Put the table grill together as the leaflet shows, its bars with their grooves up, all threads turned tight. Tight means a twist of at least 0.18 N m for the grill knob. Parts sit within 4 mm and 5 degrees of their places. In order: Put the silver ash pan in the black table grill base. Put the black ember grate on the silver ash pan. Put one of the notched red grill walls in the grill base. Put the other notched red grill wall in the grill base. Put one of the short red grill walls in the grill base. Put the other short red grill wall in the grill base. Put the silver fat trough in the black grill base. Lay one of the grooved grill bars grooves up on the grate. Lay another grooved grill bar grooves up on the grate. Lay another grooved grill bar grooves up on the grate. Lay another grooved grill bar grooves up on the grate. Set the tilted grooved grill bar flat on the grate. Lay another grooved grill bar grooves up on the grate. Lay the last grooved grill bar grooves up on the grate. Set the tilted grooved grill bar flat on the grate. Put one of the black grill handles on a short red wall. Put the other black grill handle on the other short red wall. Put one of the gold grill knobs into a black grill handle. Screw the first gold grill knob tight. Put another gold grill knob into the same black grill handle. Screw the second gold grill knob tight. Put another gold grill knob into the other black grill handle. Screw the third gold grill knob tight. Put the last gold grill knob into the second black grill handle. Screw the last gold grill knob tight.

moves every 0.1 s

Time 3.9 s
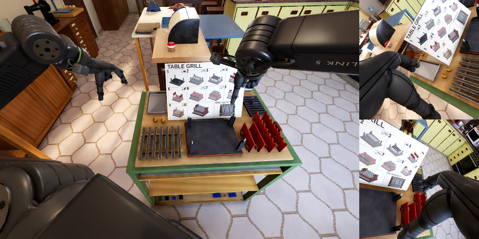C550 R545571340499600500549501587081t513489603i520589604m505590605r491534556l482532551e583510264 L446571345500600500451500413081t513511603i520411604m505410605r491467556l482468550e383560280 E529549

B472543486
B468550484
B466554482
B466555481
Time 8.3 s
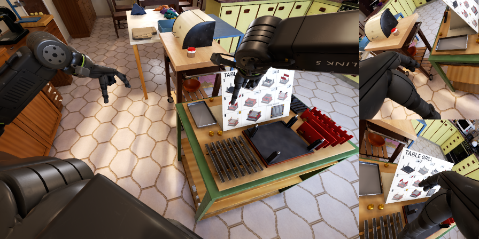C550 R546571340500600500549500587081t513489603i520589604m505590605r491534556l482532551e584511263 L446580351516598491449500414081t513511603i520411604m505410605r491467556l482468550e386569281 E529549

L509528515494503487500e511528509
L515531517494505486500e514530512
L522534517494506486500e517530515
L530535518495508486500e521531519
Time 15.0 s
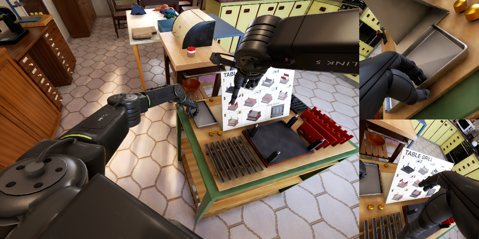C550 R546571340500600500549500587081t513489603i520589604m505590605r491534556l482532551e583510263 L517652392500600500404500473016t513475605i520447606m505447605r492466556l482467550e457582330 E529549

hold
Lt500496500i500504500m500503500
Lt500494500i500506500m500505500
Lt500494500i500507500m500505500
Lt500494500i500507500m500505500
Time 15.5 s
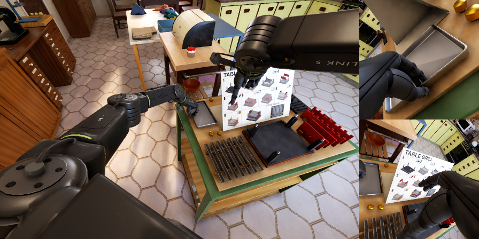C550 R546571340500600500549500587081t513489603i520589604m505590605r491534556l482532551e583510263 L517652392500600500404500473005t513469605i520452606m505451605r492466556l482467550e457582330 E529549

Lt500494500i500507499m500505500
Lt500494500m500505500
Lt500498499i500503499
Lt500491496i499506498m500502498r500500499
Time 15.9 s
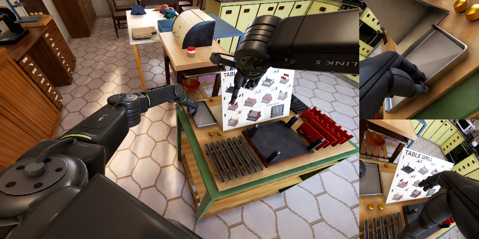C550 R546571340500600500549500587081t513489603i520589604m505590605r491534556l482532551e583510263 L517652392500600500404500473000t513468606i521455606m505455606r492466556l482467550e457582330 E529549

Lt501484493i498509496m499505496r500500497l500500498
Lt502480491i497511495m499507495l501500498
hold
Lt502481492m500506497r500500498l501500498
Lr500500498
Lr500500498l500500498
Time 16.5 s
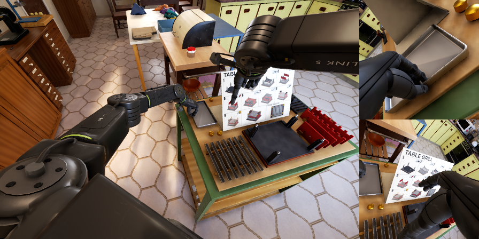C550 R546571340500600500549500587081t513489603i520589604m505590605r491534556l482532551e583510263 L517652392500600500404500473000t513466605i521456606m505455604r492466551l482467546e457582330 E529549

hold
Lr500500498l500500498
L500496498
L500484498
L500470498i496511496r500499498l500499499
L500459499
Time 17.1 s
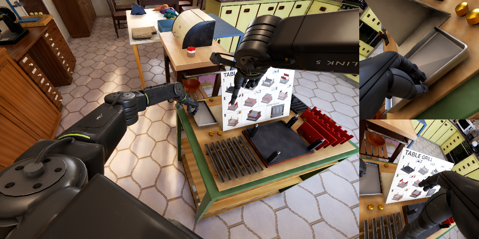C550 R546571340500600500549500587081t513489603i520589604m505590605r491534556l482532551e583510262 L517648392500600500404500473000t513466604i521456606m505455605r492466549l482467544e454579330 E529549

L500454498e484476507
L500452495e482474505
L499449490t503483493i497513495m499509496r500499499l500499499e479473505
L498447479e471472502
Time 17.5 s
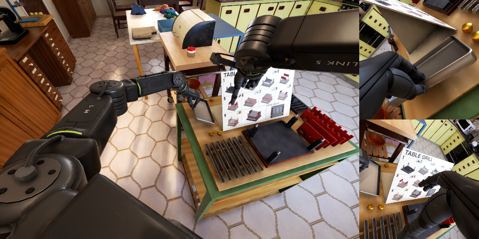C550 R546571340500600500549500587081t513489603i520589604m505590605r491534556l482532551e583510262 L517632391500600500404500473000t512465604i520456606m505453606r492465548l482466544e446570332 E529549

L496447469e466473499
L495451463t504483493i496511495m499510494r499499499e464475495
L495458464e471478495
L497472474e482487496
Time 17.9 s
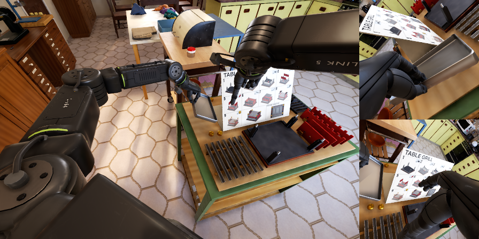C550 R546571340500600500549500587081t513489603i520589604m505590605r491534556l482532551e583510263 L516615380500600501404500473000t512465604i520456606m505453606r491464547l482465543e434561331 E529549

hold
hold
hold
hold
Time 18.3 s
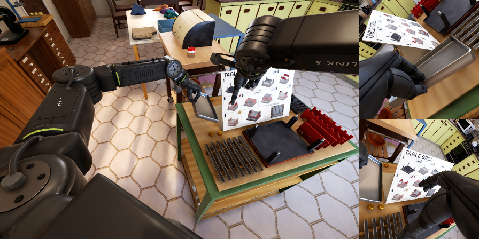C550 R546571340500600500549500587081t513489603i520589604m505590605r491534556l482532551e583510262 L515612377500600500404500473000t512465604i520456606m504453606r491464547l482465543e432560331 E529549

Lt506483493
B500497502
B500493505
B500487510
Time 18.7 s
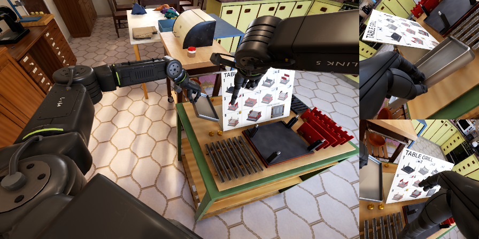C550 R546571340500600500549500587081t513489603i520589604m505590605r491534556l482532551e584510262 L516612377500600500404500473000t512465604i520456606m504453606r491464547l482465543e432560330 E529549

B500481513
B500475517
B500470521
B500465525
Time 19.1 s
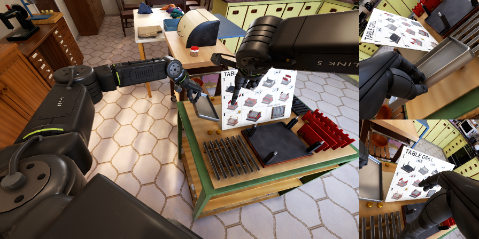C550 R546571340500600500549500587081t513489603i520589604m505590605r491534556l482532551e584510262 L516612377500600500404500473000t512465604i520455606m504453606r491464547l482465543e432560331 E529549

B500461528
B500456532
B500451535
B501447538
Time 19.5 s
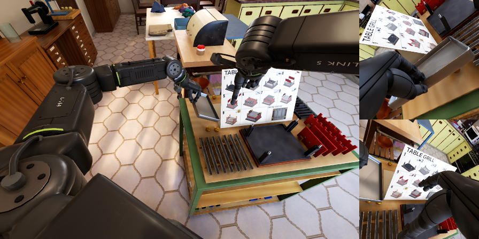C550 R546571340500600500549500587081t513489603i520589604m505590605r491534556l482532551e584510262 L516612377500600500404500473000t512465604i520455606m504453606r491464547l482465543e433560330 E529549

Li497513495m500511494 B501443541
B501439544
B501436546
B502433548
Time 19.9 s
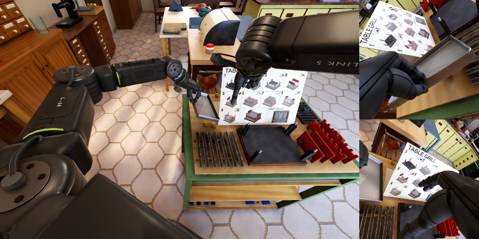C550 R546571340500600500549500587081t513489603i520589604m505590605r491534556l482532551e584510262 L516612377500600500404500473000t513466604i521456606m506454606r491464547l482465543e432560331 E529549

B502430549
B502428551
B502426553
B502425554
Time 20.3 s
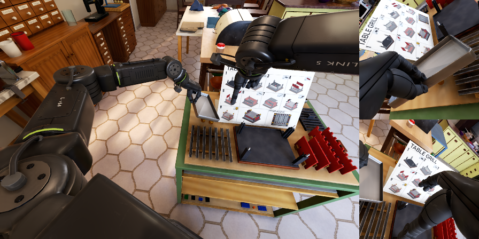C550 R546571340500600500549500587081t513489603i520589604m505590605r491534556l482532551e583510263 L516612377500600500404500473000t513466604i521456606m506454605r491464547l482465543e432560331 E529549

B502424554
B502423555
B503423555
B503423555
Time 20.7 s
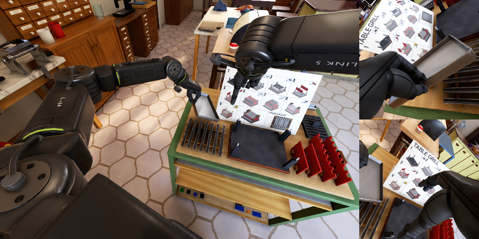C550 R546571340500600500549500587081t513489603i520589604m505590605r491534556l482532551e583510263 L516612377500600500404500473000t513466604i521456606m506454605r491464547l482465543e432560331 E529549

B502424555
B502424554
B502426553
B502428551
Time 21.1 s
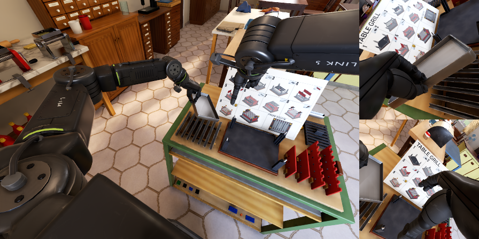C550 R546571340500600500549500587081t513489603i520589604m505590605r491534556l482532551e583510263 L516612377500600500404500473000t513466604i521456606m506454605r491464547l482465543e432560331 E529549

B502430550
B502433548
B501436546
B501439544
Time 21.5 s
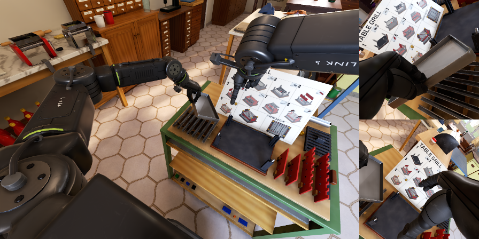C550 R546571340500600500549500587081t513489603i520589604m505590605r491534556l482532551e583510263 L515612377500600500404500473000t513466604i521456606m506454605r491464547l482465543e432560331 E529549

Lt506484494i496513494 B501442541
B501446538
B500451535
Lt505482493 B500455532
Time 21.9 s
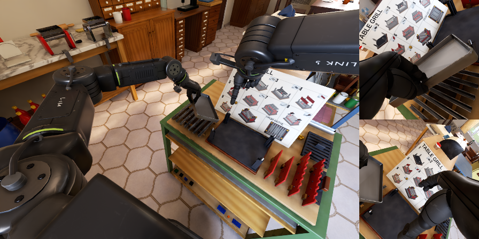C550 R546571340500600500549500587081t513489603i520589604m505590605r491534556l482532551e582510263 L515612377500600500404500473000t513467605i522457606m506454605r491464547l482465543e431560331 E529549

L499499499500500499500 B500460529
B501465525
Li494513494 B500470521
B500475518
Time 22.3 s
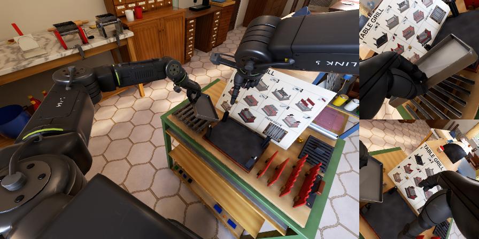C550 R546571340500600500549500587081t513489603i520589604m505590605r491534556l482532551e583510263 L515612377500600500404500473000t513466605i522457606m506454605r491464547l482465543e431560331 E529549

B500481514
Lt506483493i497513495m499510494 B500486510
B500492506
hold
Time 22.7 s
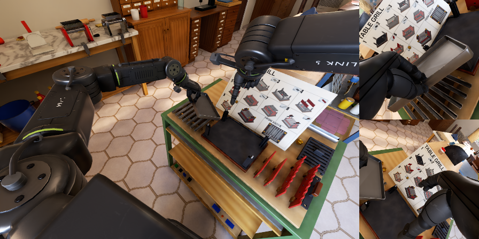C550 R545571340500600500549500587081t513489603i520589604m505590605r491534556l482532551e582510263 L515612377500600500404500473000t514466605i522456606m506455605r491464547l482465543e431560331 E529549

Li494514493
hold
hold
hold
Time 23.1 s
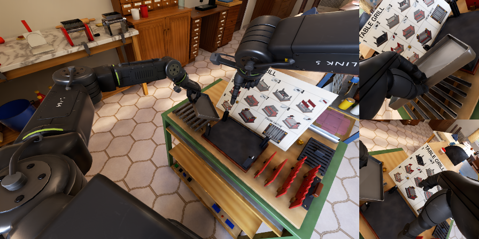C550 R546571340500600500549500587081t513489603i520589604m505590605r491534556l482532551e583510262 L515612377500600500404500473000t514467605i522457606m507455605r491464547l482465543e432560331 E529549

R513506486501497500500 L514495487500496500500
R524513474501493500500 L528493476500492500500
R536520462502489500500 L542490464500488500500
R542523456502488500500 L549488459501486500500
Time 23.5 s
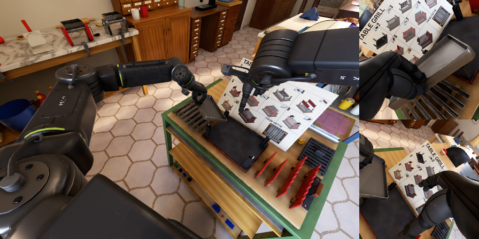C550 R553575333500600501543499590081t513489603i520589604m505590605r491534556l482532551e592511256 L523611371500600500406500465000t514467605i521457606m507455605r491464547l482465543e435559331 E529549

R544525453502487500500 L551488456501485499500
R543526453502487499500e546515452 L551488456500484499500e538494508
R543526454502487499500 L551488457500484499500e544495507
R543526454502487499500 L551489457500484499500e552494506
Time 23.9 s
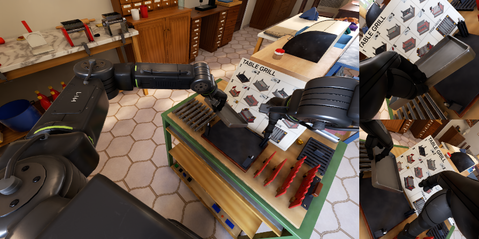C550 R568585318501600505528495596081t513489603i520589604m505590605r491534556l482532551e609516240 L541607356500600500414500449000t514466605i521457606m507455605r491464547l482465543e446557335 E529549

R543525454501487500500e540535438 L550493458500485499500
R542526453501487500500e538550431 L546500460500486499500
R543525453502487500500e531554426 L534513470500490500500
R543527454502487499500e520554425 L520529481500494500500
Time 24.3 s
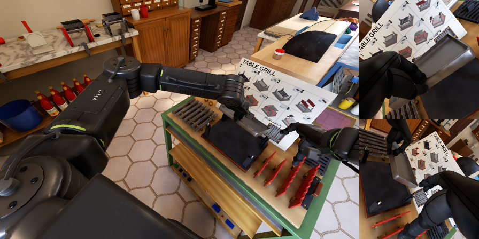C550 R583593302500600507512493599081t513489603i520589604m505590605r491534556l482532551e622531216 L557607343500600500424500435000t514466605i521457606m507455605r491464547l482465543e464556336 E529549

R543526455502487499500e508550425 L508539492
R541525456502487499500e498544428 L501542498501499499500
R539523458502488499500 L498542499
R534520463502490499500 L498539499
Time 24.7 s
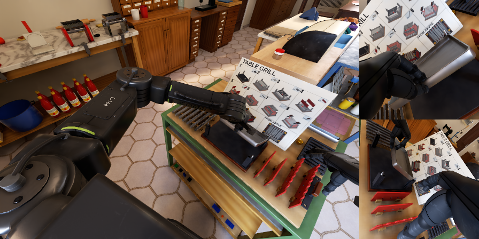C550 R598602287499599510496490599081t513489603i520589604m505590605r491534556l482532551e623547189 L560622341500600500426500433000t514466605i521457605m507454605r491464547l482465543e468564334 E529549

R522513476501493499500 L498526499500500499500
hold
hold
hold
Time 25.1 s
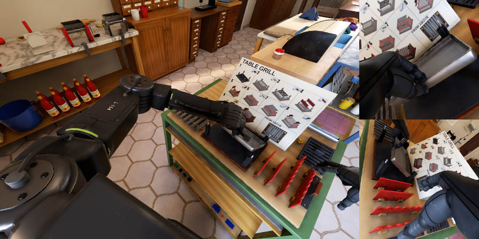C549 R604606281499599511490489599081t513489603i520589604m505590605r491534556l482532551e621551181 L559628342500600500426500433000t514466605i521457605m507454605r491464547l482465543e468568334 E529549

hold
R499499499 L499499499
hold
R499499499
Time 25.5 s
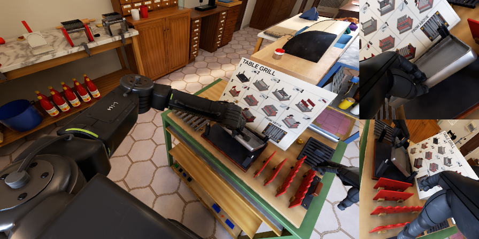C549 R604606281499599511490489599081t513489603i520589604m505590605r491534556l482532551e621551181 L560629341500600500426500433000t514466605i521457605m507454605r491464547l482465543e468568334 E529549

L498500500t507482492i495512494m498511493
hold
hold
Lt506482493i500511496
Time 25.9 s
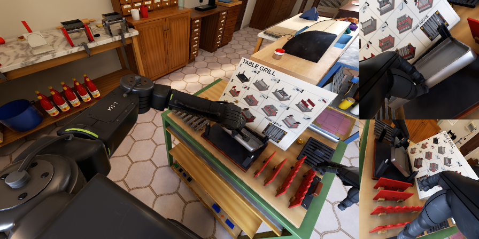C550 R604606281499599511490489599081t513489603i520589604m505590605r491534556l482532551e621551181 L559629341500600500426500433000t514467605i517456605m508455605r491464547l482465543e468568334 E529549

hold
hold
L497501500500497500500i496513494
L496503500500495500500
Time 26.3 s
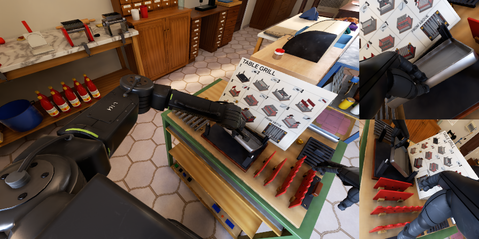C550 R604606281499599511490489599081t513489603i520589604m505590605r491534556l482532551e621551181 L559629342500600500426500432000t515467605i521456606m508454605r491464547l482465543e468568334 E529549

L495505500500493499500
L496505500501493499500i497511495
L496506500501493499500
L496506500501494500500
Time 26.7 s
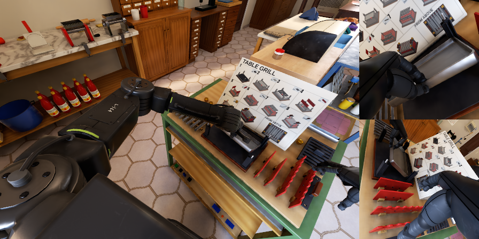C550 R604606281499599511490489599081t513489603i520589604m505590605r491534556l482532551e621551181 L558631342500600500432500427000t514467605i519456606m508454605r491464547l482465543e468570333 E529549

L496507499500496500500
L497507499
L496510497
L494512496t502483493
